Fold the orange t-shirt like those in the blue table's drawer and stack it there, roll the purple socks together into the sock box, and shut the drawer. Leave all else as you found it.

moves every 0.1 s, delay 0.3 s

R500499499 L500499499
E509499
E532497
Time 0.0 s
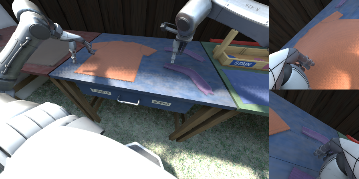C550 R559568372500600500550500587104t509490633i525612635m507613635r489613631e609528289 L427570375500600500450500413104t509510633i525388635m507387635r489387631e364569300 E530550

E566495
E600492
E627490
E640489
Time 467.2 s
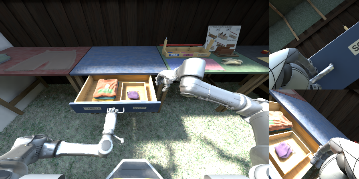C545 R543597355497600508466492594043t514521634i525580635m506580635r488581632e631582297 L468648337500564577499577436008t517460634i525435636m506437636r488434632e382618274 E500545

Lt501483493i498516494
Lt501485493r500504499
R500499499501500500500 Lt500486494i497514495m499504499
Lt500487494
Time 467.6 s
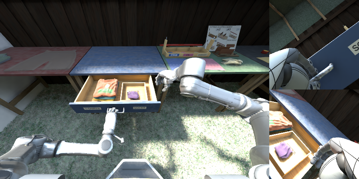C545 R543597355497600508466492594043t514521634i525580635m506580635r488581632e631582297 L467648337500564577499577436000t518453632i525438635m507438634r489436631e382618274 E500545

Lt500488495i497513495m500503499
Lt500489496
Lt500491497i498512496m500502499
Lt500492497i498511496m500501499
Lt500493498i498510497m500501500r500502499
Lt499495498i498509497
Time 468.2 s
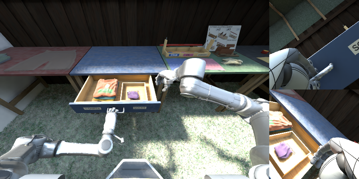C545 R543597355497600508466491594043t514521634i525580635m506580635r488581632e631582296 L467648337500564576499576436000t518453632i525438635m507439634r489437631e382618274 E500545

Lt499495498m500501500
L500499497t499497498i498508497m500500499
Lt499498499r500501500
Lt499498500
Lt499495498i499509497m500501500
L500499500t501486494i498514495m500504499r500504499
L500499505t501480491i497517493m499506498r500505498
L500499509t501481491
L500498511t501481491m500503498
L500497513t502481491i498513495m500502499
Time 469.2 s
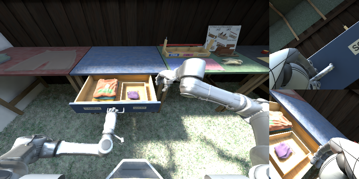C545 R543597355497600508466491594043t514521634i525580635m507580635r488581632e631582296 L467648338500565576499576435000t518453632i525440635m507440634r489438631e382618275 E500545

L500497515t502481491e502495511
L500497517t498508503i501498501m500497503r500499502
L500497517i501502501m500499503r500502502
L500497518m500500503
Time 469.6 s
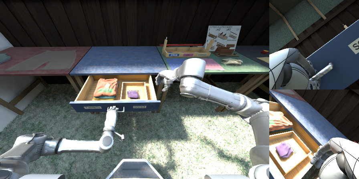C545 R543597355497600508466491594043t514521634i525580635m506580635r488581632e631582297 L468649343500564577499577436000t518452632i524443634m506444632r489441630e383618276 E500545

L500498518m500504500r500504500
L500499519t501487496i499504498m500499500r500505500e503495511
L500499520t503475491i498508495m500502498e504495512
L499499521t504469486i497512493m500503497e504495512
